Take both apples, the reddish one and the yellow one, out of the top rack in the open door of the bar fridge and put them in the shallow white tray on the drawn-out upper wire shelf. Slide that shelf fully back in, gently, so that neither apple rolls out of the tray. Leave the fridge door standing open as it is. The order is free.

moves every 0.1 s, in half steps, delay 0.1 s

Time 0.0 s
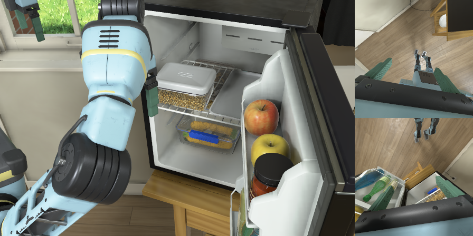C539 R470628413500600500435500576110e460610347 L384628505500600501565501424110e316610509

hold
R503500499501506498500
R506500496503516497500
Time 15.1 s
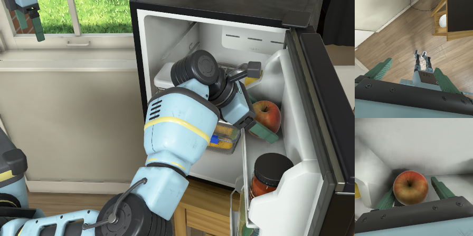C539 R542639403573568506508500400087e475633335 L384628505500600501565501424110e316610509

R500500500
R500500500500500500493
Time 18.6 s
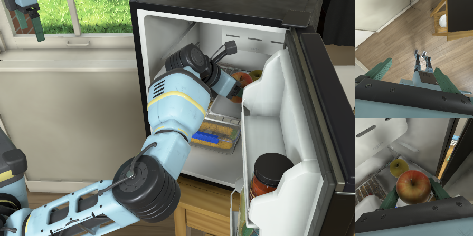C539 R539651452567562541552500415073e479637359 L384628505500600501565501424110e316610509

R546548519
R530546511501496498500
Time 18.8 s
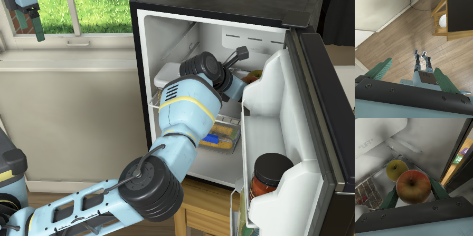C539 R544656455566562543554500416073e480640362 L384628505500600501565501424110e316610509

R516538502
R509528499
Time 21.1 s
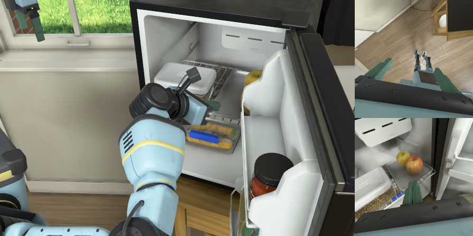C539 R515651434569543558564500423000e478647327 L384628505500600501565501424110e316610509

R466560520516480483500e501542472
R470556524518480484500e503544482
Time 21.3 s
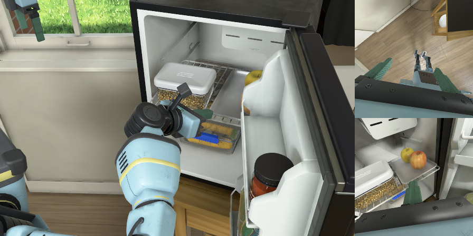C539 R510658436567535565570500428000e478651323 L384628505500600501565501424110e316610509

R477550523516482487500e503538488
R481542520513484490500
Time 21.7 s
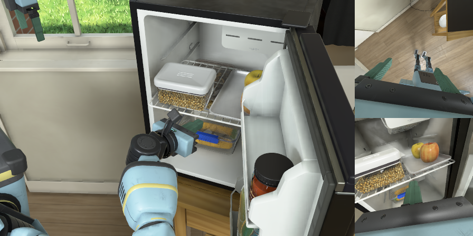C539 R505668440561521577578500438000e478658322 L384627505500600501565501424110e316610508

R495512507503496497500
hold
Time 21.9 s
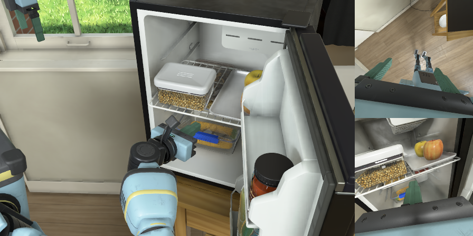C539 R504670441559518578580500440000e478660322 L384628505500600501565501424110e316610509

hold
hold
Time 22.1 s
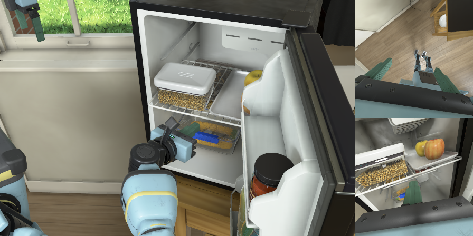C539 R504670442559518579580500440000e478660322 L384628505500600501565501424110e316610509

R505498513
R511498526501500498500
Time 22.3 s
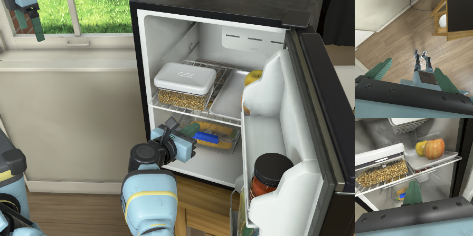C539 R505670442559518579580500440000e479659323 L384628505500600501565501424110e316610509

R515500532
R513500531
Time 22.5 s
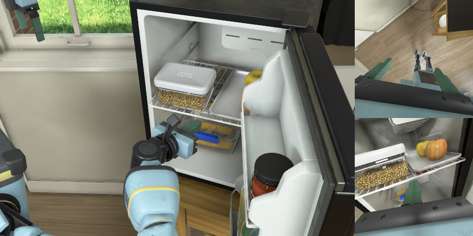C539 R506670446559517579580500440000e480659326 L384628505500600501565501424110e316610509

R511498531
R513500531e509488530
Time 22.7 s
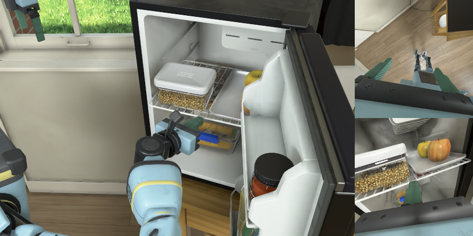C539 R508670449559517579580500440000e481659329 L384628505500600501565501424110e316610509

R515500537
R517500542
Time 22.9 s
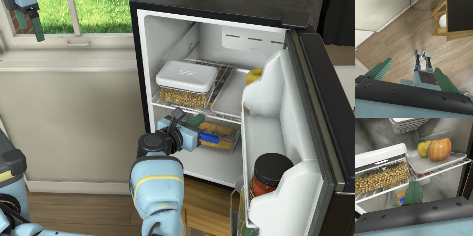C539 R509670453559517579580500440000e482657333 L384628505500600501565501424110e316610509

R517500546
R519500547
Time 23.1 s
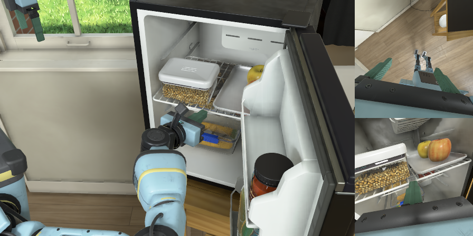C539 R511670458560517578580500440000e483657338 L384628505500600501565501424110e316610509

R520500550500498500500
R520500552e506490548
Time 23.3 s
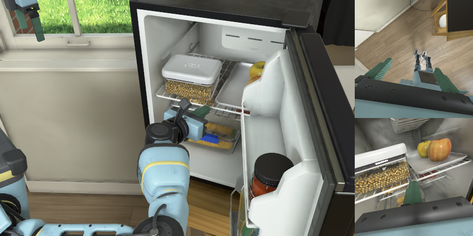C539 R513670463559517579580500440000e484657343 L384627505500600501565501424110e316610509

R520500552
R519500549
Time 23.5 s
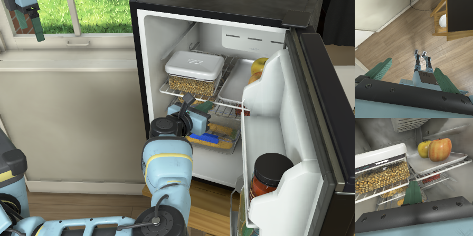C539 R516670468559517579580500440000e485656348 L384628505500600501565501424110e316610509

R517500546
R516500544
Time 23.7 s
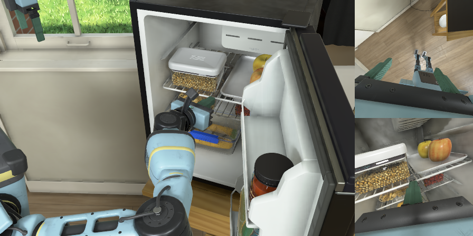C539 R518670473559517579580500440000e485656353 L384628505500600501565501424110e316610509

R514500538
R512500533e499494534
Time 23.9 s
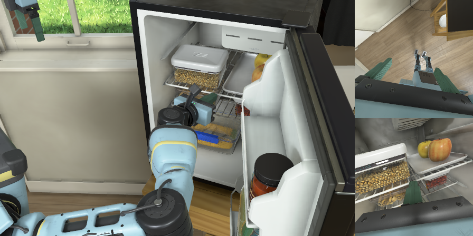C539 R520670477559517579580500440000e485656358 L384628505500600501565501424110e316610509

R511500531e497492529
R509500525
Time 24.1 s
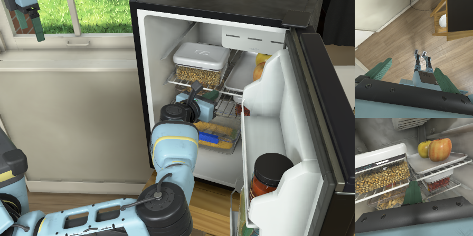C539 R521670481559517579580499440000e485655361 L384628505500600501565501424110e316610509

R507500520
R506500516
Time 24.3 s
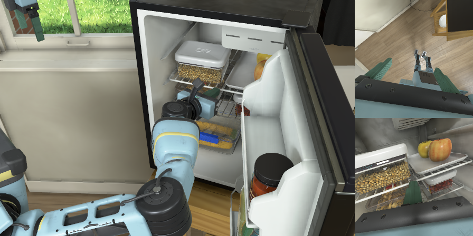C539 R522670483559517579580499440000e485655363 L384628505500600501565501424110e316610509

R504500510
hold
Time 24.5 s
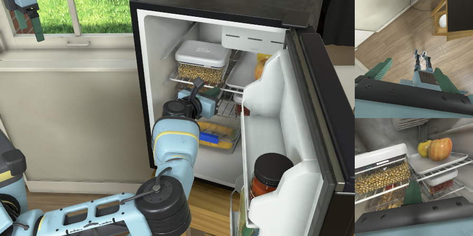C539 R522670483559517579580500440000e485655364 L383627505500600501565501424110e316610509

hold
hold
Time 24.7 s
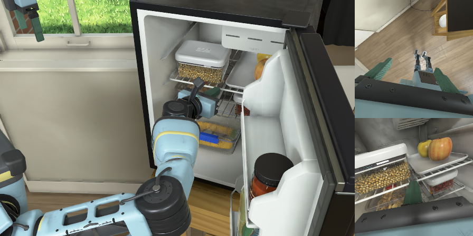C539 R522670483559517579580500440000e485655364 L384627505500600501565501424110e316610509

hold
hold
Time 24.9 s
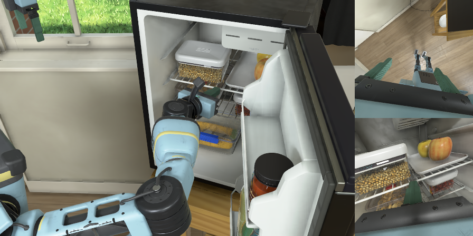C539 R522670483559517579580500440000e485655364 L383627505500600501565501424110e316610509

hold
hold
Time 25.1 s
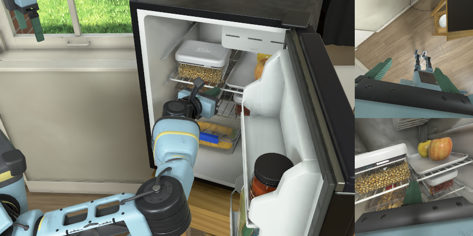C539 R522670483559517579580500440000e485655364 L383627505500600501565501424110e316610509

hold
hold
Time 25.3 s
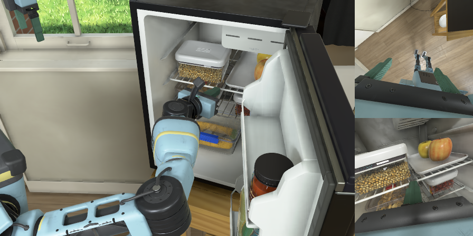C539 R522670483559517579580500440000e485655364 L383627505500600501565501424110e316610509

R492500488
R481500464500500500540
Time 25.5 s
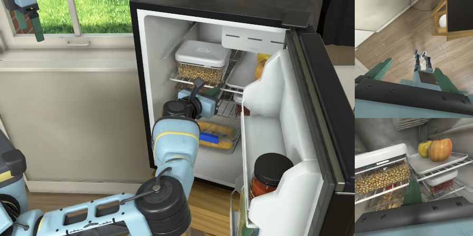C539 R521670482559517579580500440000e485655362 L384628505500600501565501424110e316610509

R469500439e502498438
R458498424500500500540e499498426
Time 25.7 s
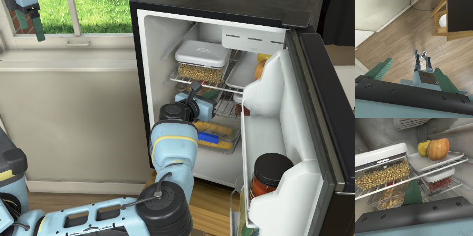C539 R518670476559517579580499440012e485655356 L384628506500600501565500424110e316610509

R451500415500500500540e495502418
R450498412500500500540e491504414
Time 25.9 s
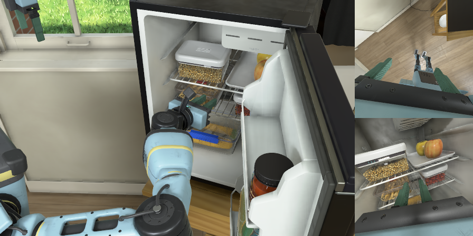C539 R512669467559517579580500440041e485655347 L384627505500600501565501424110e316610508

R449504409500500500540e486510410
R450500412500500500540e482510414
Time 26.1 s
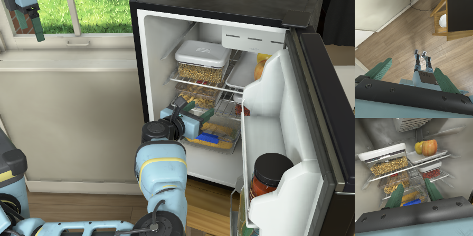C539 R507670457559517579580500440069e483656337 L384628505500600501565500424110e316610509

R453500420500500500540e479510426
R460502431499500502526
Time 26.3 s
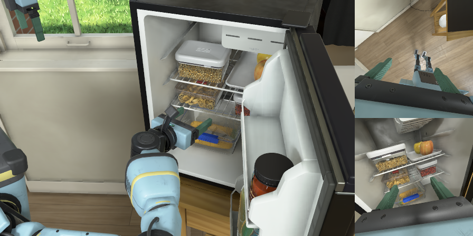C539 R502670448559517579580500440098e481658329 L384628505500600501565501424110e316610509

R471498449
R482502466
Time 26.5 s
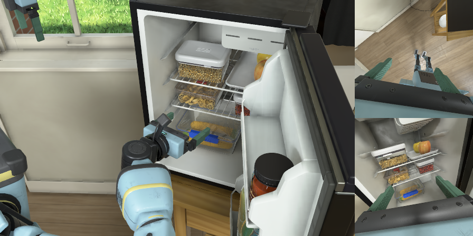C539 R498670442559517579580500440110e479659323 L384627505500600501565501424110e316610509

R492502484
hold
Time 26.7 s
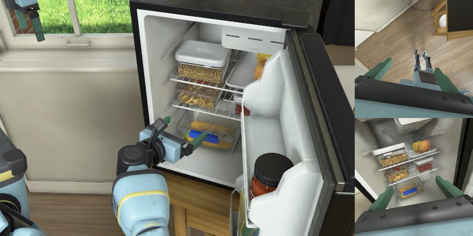C539 R497670440559517579580500440110e478660321 L384628505500600501565501424110e316610509

R500500500
hold
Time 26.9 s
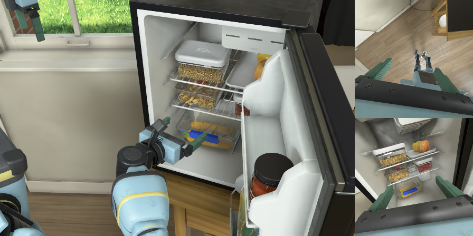C539 R497670440559518579580500440110e478660321 L384628505500600501565501424110e316610509

hold
hold
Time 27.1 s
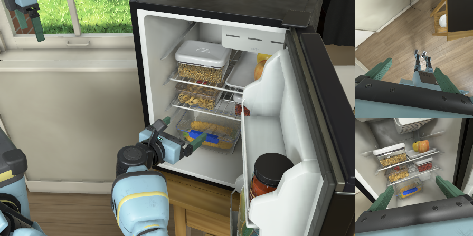C539 R497670440559518579580500440110e478660321 L384628505500600501565501424110e316610509

hold
hold
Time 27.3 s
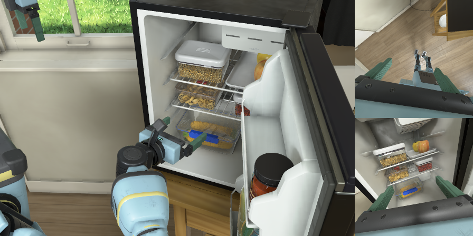C539 R497670440559518579580500440110e478660321 L384628505500600501565501424110e316610509

hold
hold
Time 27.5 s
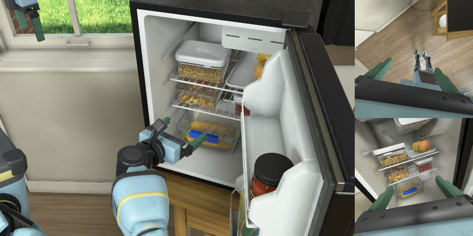C539 R497670440559518579580500440110e478660321 L384628505500600501565501424110e316610509

done
